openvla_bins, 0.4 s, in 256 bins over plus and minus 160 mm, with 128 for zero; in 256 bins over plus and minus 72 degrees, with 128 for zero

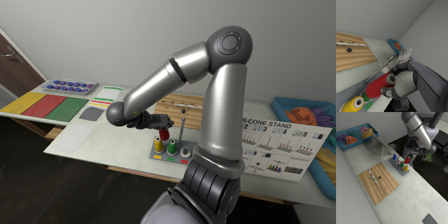R -22 61 473, 12 50 86, 97 -24 0, 33, tips 12 15 104, 20 60 105, 6 61 105, -9 36 47. Base. Head -45 49. Camera 657, 0 -66 -75

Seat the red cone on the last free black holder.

130 128 127 128 128 128 57 128 128 128 128 128 128 128 128 128 128 128 128 79 93 128 128 128
